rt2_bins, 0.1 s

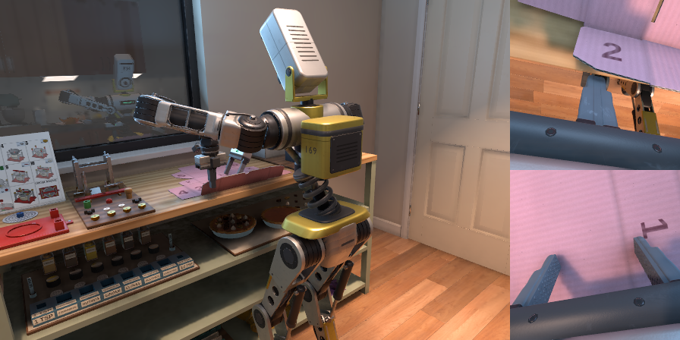R 539 -9 18, 1 52 -86, 100 -1 0, 89. L 356 192 55, 0 0 -100, -1 -100 0, 0. Base. Camera -765 779 453, 79 -55 -27, -58 -81 -4

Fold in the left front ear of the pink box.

0 128 128 128 128 128 128 46 129 128 127 128 128 128 254 128 128 128
